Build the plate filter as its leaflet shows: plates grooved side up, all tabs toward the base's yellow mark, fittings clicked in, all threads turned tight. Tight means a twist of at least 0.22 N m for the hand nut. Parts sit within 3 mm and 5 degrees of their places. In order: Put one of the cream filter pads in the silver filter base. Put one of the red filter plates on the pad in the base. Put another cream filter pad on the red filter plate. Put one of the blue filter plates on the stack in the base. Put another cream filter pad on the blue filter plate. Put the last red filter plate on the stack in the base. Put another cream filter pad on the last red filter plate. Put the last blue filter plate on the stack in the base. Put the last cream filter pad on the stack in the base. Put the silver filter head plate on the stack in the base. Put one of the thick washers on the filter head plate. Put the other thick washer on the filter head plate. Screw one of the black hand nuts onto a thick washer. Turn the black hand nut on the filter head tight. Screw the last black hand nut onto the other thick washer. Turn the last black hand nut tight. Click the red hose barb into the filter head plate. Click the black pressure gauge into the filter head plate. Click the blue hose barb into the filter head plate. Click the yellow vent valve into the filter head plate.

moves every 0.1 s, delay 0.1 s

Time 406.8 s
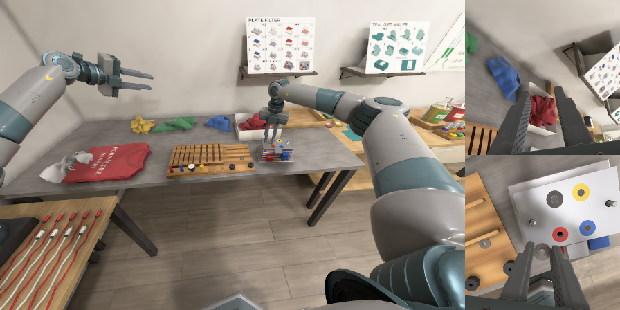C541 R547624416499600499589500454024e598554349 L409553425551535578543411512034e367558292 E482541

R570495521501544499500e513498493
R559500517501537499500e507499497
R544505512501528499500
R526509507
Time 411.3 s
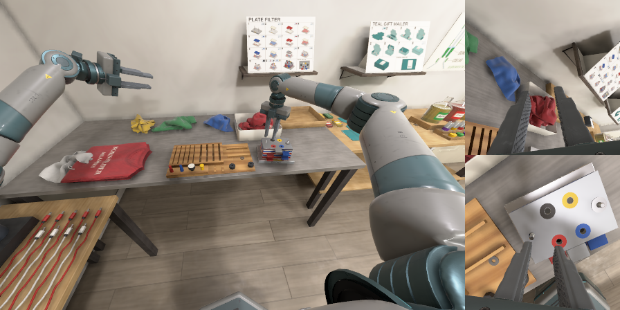C541 R542620420500600501585500447031e595551350 L409552425551535578543411512034e367558292 E482541

R440543490500464500500e459520515
R442547490500465501500
R444548491500466501500
R451542492500470501500
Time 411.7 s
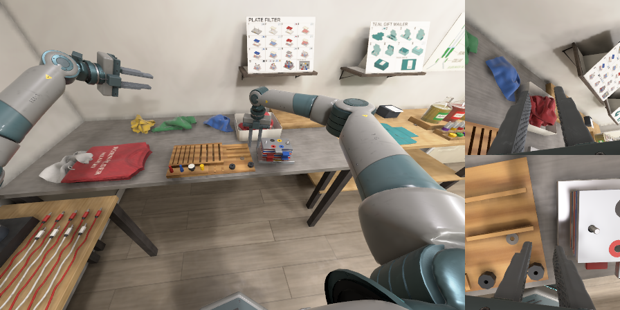C541 R523634417500600500599500485031e583557354 L409552425551535578543411512034e367558292 E482541

R463532493500477500500
R476521495500485500500
hold
hold
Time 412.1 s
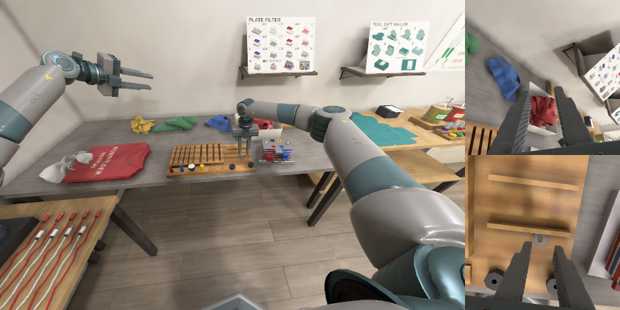C541 R511645415500600499599500511031e573563357 L409553425551535578543411512034e367558292 E482541

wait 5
R501499499
hold
hold
R501505499501500500500
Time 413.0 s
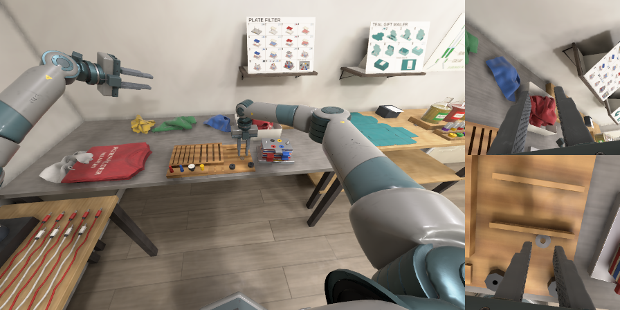C541 R510645415500600499599500512031e572564357 L409552425551535578543411512034e367558292 E482541

R500512499
R501519499
R500522499
R501519499
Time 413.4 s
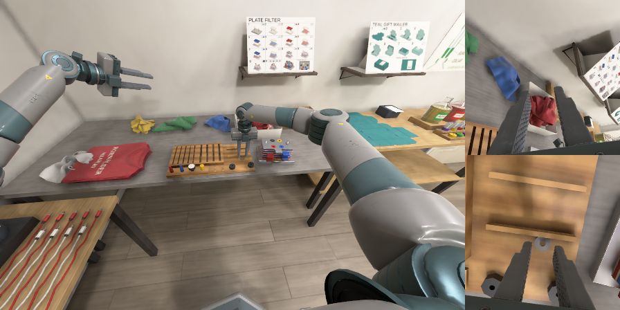C541 R511649415500600500599500512031e572566357 L409552425551535578543411512034e367558292 E482541

R500513499
hold
R500502499501500500490
hold
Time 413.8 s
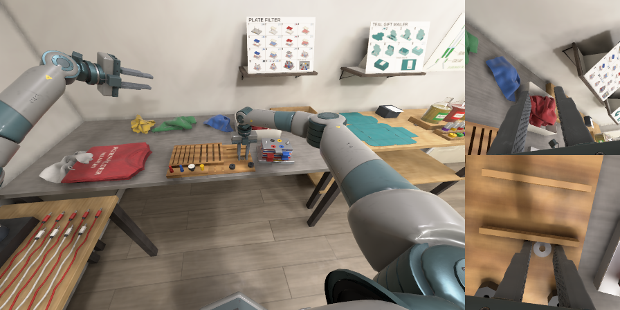C541 R511654415500600500599500512031e571569357 L409552425551535578543411512034e367558292 E482541

hold
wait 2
R501497499
R501493499
R504485500500502500500
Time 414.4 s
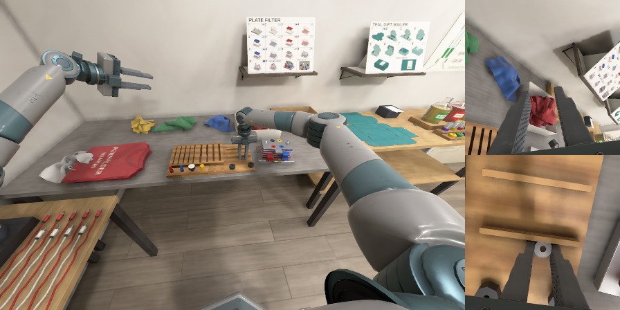C541 R511654415500600501599500512023e572569357 L409552425551535578543411512034e367558292 E482541

R508476501500505500500
R520464504500512500500
R532455507500520500500
R543448511500527500500
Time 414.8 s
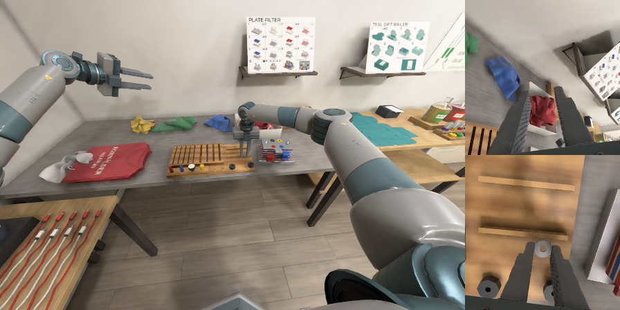C541 R514646416500600501600500504023e574566356 L409552425551535578543411512034e367558292 E482541

R549445513499531500500
R553447513499533500500
R554454513499532500500
R548470512500527500500
